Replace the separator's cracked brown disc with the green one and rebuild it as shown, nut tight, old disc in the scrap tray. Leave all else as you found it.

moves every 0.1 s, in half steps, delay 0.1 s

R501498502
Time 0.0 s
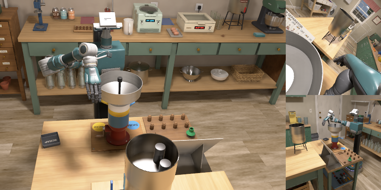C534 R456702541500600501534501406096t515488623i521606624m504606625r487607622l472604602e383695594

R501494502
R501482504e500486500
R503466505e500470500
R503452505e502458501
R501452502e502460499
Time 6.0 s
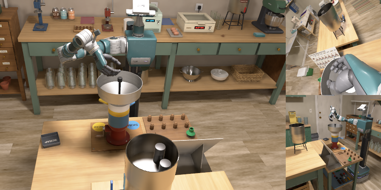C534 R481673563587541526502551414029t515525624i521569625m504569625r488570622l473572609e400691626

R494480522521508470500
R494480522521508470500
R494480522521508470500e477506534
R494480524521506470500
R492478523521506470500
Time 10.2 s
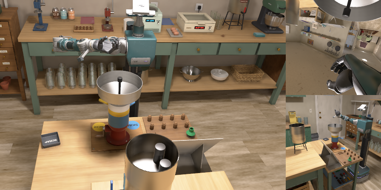C534 R469644574531423444590543490030t515524624i521569625m504569625r488570622l473572609e382694664

R492514477534508483500
R492518477534508483500
R490522477534508483500
R488522477534508483500
R490524477533508485500
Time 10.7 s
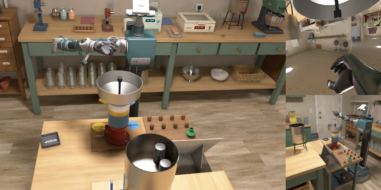C534 R465650566514441421595530495030t515524624i521569625m504569625r488570622l473572609e382694663

R490526479533506485500
R490528481533506485500
R489530483533508485500
R489532485535506485500
R489532485535506485500
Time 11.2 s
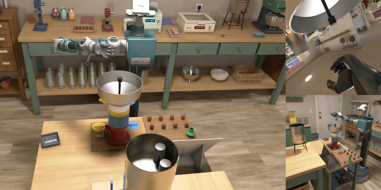C534 R461658559501467406598517496030t515524624i521569625m504569625r488570622l473572609e383695660

R491530489533506485500
R491530491533506485500
R493532493533504485500
R492532495535504485500
R492532499535504485500
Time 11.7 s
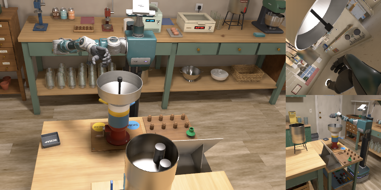C534 R457669555494499400600505494030t515524624i521569625m504569625r488570622l473572609e383695658

R494530501533504485500
R496528504533502485500
R497528506535502485500
R499526510535502485500
R499524512533502485500
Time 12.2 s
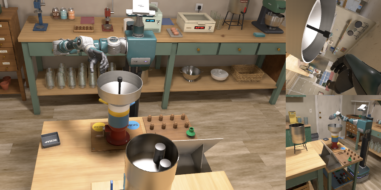C534 R455679556494533406599493491030t515524624i521569625m504569625r488570622l473572609e384696656

R499522514534500483500
R499520516536500483500
R500518520535500485500
R502516522533498485500
R504512524534498483500
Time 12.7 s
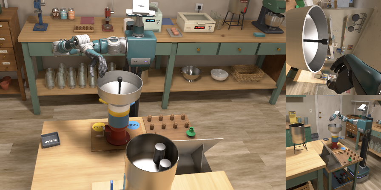C534 R455686560500562421597482486030t515524624i521569625m504569625r488570622l473572609e384696654

R502510524534498483500
R502506526533496485500
R502504528533496485500
R503500532534496483500
R503498534534494483500
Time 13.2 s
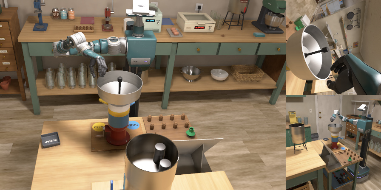C534 R455689567513582444594473482030t515524624i521569625m504569625r488570622l473572609e385696652

R501494534533494485500
R501492534533492485500
R499488536534492483500
R497484538534490483500
R495484534527492486500
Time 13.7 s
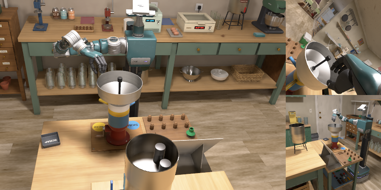C534 R455688577529592473591464478030t515524624i521569625m504569625r488570622l473572609e385697651

R498486528521492490500
R499492516
R501496506
R502498502500500500500
hold
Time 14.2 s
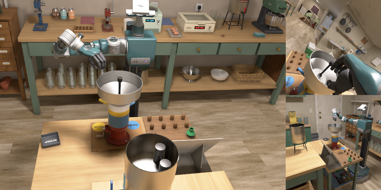C534 R454685583538592490589461477030t515524624i521569625m504569625r488570622l473572609e386697650

R504504502
R504518502
R504536500
R504550498
R506556499t500502500i500498500m500498500r500498500l500498500
R506556501t500505499m500499500
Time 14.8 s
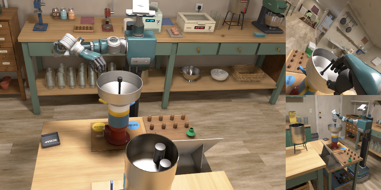C534 R455693582538592490589461477030t515524624i521569625m504569625r488570622l473572609e384697654

R506554501t500502500m500498500
R506550501t500505499i500497499
R506548501t500499500i500499500
R506540499
R506534501t500500501i500499500m500498500r500497500l500497500
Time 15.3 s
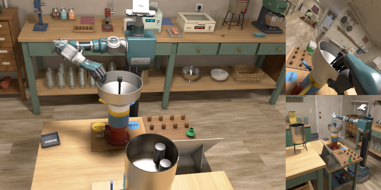C534 R456707582538592490589461477023t515529624i521566625m504567625r488568622l473570609e383696660

R504522502t500503500i500496500m500495500r500495500l500495500
R502510502t500504500i500495500r500495500l500495500
Rt500504500m500495500r500495500l500495500
Rt500503500i500495500m500495500r500495500l500495500
Rt500503500i500495500m500495500r500495500l501500500
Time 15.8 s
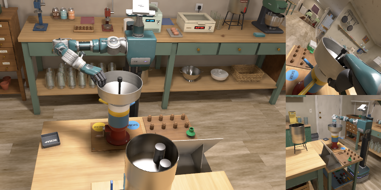C534 R456713581538592490589461477016t515531624i521562625m504562625r488562622l472565609e382696661

Rt500504500i500495500m500495500r500495500l500501500
Rt500504500i500495500m500495500r500495500l500502500
Rt500504500i500495500m500495500r500495500
Rt500504500i500495500m500495500r500495500
Rt500504499i500498499m500499500r500495500l500499500
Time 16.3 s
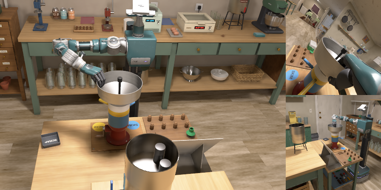C534 R456712581538592490589461477005t515535624i521555626m504555625r488555622l472565609e382696661

Rt501514495i499494497m500498498
R504498502500500500500t502523490i499490495m500497497r500496498
Rt503524489i499489495m500496497r501495498l500498500
Rt502524490m501496499
Ri500489496m501496499r501495498
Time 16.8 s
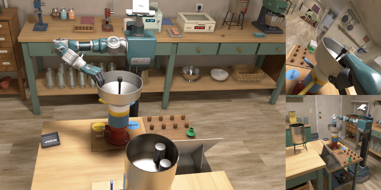C534 R456713581537592490589462477000t516538624i520552624m504551623r487552622l472564609e383696660

Rl501498500
R502498502t502523490
hold
hold
R502498502
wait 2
R502486502
R502476502
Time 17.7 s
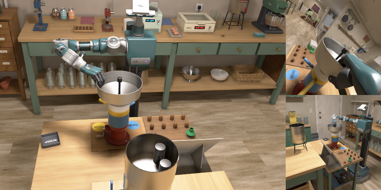C534 R456713581537592490589462477000t516538624i522552625m505550624r487551622l473562609e383696660

R502468502
R502466504
R504474504498500496500
hold
R502494502498500496500
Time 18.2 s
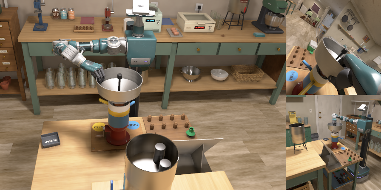C534 R456707581537593490589462476000t516538624i522552625m505550624r487551622l473562609e383696658

Rm500498498r501495497l500499500
R500496500498502496500
R487496485498506496500
R471496467498514496500
R455494446496522496500
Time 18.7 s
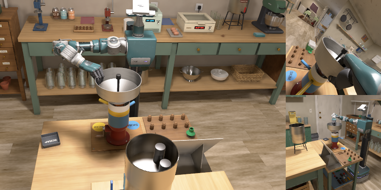C534 R454707579537592489588461473000t516537624i522552625m505550623r488550622l473561609e383696658

R444494433496528498500
R438494426498530498500i498490496m500498499r501496498l501498499
R436496424498530498500
R437494422496530498500e509506471
R436494424496532498500l500501500e511504469
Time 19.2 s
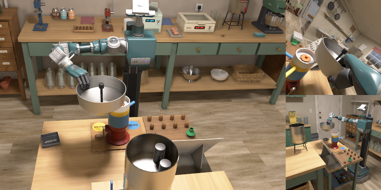C534 R438707559533592480579461452000t516538624i521552625m505550623r488550621l473560609e385699653

R436494424496532498500e513506463
R436500424496530500500
R438514426496530500500
R444534433496528500500
R456560450496522500500
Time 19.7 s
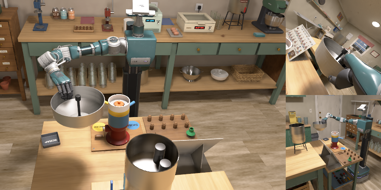C534 R420710537526592472563462432000t516538624i520552625m505550623r488550621l473561609e389701644

R473580465496514500500
R485594483496508500500
R496598496
R502600502
R502600502e502524502
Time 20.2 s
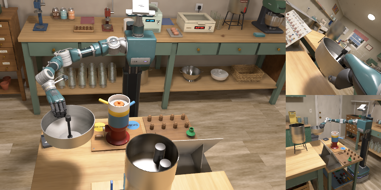C534 R414734530523592469556462426000t516538624i520552625m505550623r488550621l473561609e390707643

R502600502
R504600502
R504600502
R502600502
R502594502
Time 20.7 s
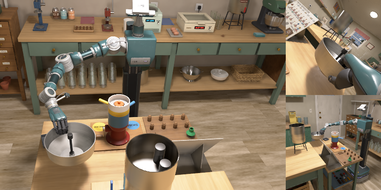C534 R414763530523592469556462427000t516538624i520552625m505550623r488551622l473561609e391715643

R502586502
R504566504
R504546504
R502530502t500524490i500491496r500497498
R502526502498500502500t500518493i500493497m500499500r500497499e513514489
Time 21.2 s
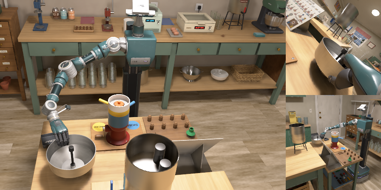C534 R414782530523592469556462427000t516538624i520552625m505550623r488551621l473561609e396726640

R504516502t500506498i500498499r500499500
Rt500499500i499500500m500501500r501500500
Ri499501500r500501500l500502500
Rt500498500i500502500m500502500r500502500l500503500
R502500504t500498500i500503500m500503500r500503500l500504500
